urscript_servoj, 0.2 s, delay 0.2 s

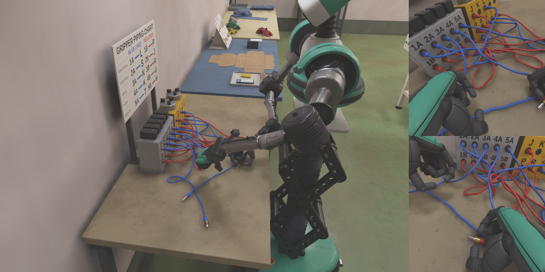R joints 33 15 -97 105 -17 -78 128, 274 139 13, 14 49 -86, 97 -26 1, 13, tips 17 27 106, 17 67 108, 6 44 74, -10 41 66, -21 39 60. L joints 70 76 -107 108 109 -22 -19, 377 230 61, -19 -29 -94, -84 55 0, 13, tips 18 -28 106, 17 -67 108, 6 -43 74, -10 -40 66, -22 -39 60. Torso joints 390. Base. Camera 231 1203 818, 16 -84 -53, -98 -18 0
servoj([0.5690, 0.2604, -1.6948, 1.8387, -0.2938, -1.3698, 2.2282]) # right
rq_move(221) # right
set_thumb([0.017, 0.027, 0.106]) # right
set_index([0.017, 0.067, 0.108]) # right
set_middle([0.006, 0.044, 0.074]) # right
set_ring([-0.010, 0.041, 0.066]) # right
set_little([-0.021, 0.039, 0.060]) # right
servoj([1.2292, 1.3311, -1.8601, 1.8831, 1.9075, -0.3841, -0.3380]) # left
rq_move(221) # left
set_thumb([0.018, -0.028, 0.106]) # left
set_index([0.017, -0.067, 0.108]) # left
set_middle([0.006, -0.043, 0.074]) # left
set_ring([-0.010, -0.040, 0.066]) # left
set_little([-0.022, -0.039, 0.060]) # left
set_torso([0.390])
set_base([0.000, 0.000, 0.0000])

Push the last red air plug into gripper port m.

servoj([0.5664, 0.2320, -1.7065, 1.7624, -0.2868, -1.3486, 2.2407]) # right
set_little([-0.021, 0.039, 0.059]) # right
servoj([1.2294, 1.3306, -1.8584, 1.8811, 1.9119, -0.3865, -0.3411]) # left
set_middle([0.006, -0.043, 0.075]) # left
set_little([-0.021, -0.039, 0.060]) # left
set_base([0.000, 0.000, -0.0003])
